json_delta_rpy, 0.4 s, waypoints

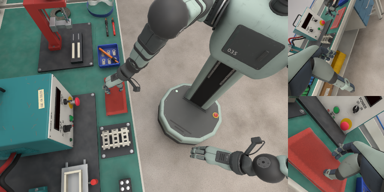R 418 -378 39, 2 -1 -100, 70 -71 2, 39, tips 13 13 105, 20 64 105, 5 65 105, -9 34 55. L 447 91 120, 0 -1 -100, -26 96 -1, 81, tips 13 10 103, 18 -89 104, 3 -89 105, -11 -90 102. Camera 637 -78 760, -35 -22 -91, -58 81 3

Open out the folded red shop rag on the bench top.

{"right": {"position": {"x": -57.3, "y": -14.1, "z": 5.0}, "rotation": {"roll": 0.9, "pitch": 0.8, "yaw": 0.0}, "grip": 0.32, "thumb": {"thumb_x": 0.0, "thumb_y": 6.6, "thumb_z": 0.0}, "index": {"index_x": 0.0, "index_y": -5.9, "index_z": 0.0}, "middle": {"middle_x": 0.0, "middle_y": -5.9, "middle_z": 0.0}, "ring": {"ring_x": 0.8, "ring_y": -0.3, "ring_z": 0.2}}, "left": {"position": {"x": -0.2, "y": -0.3, "z": 0.2}}}
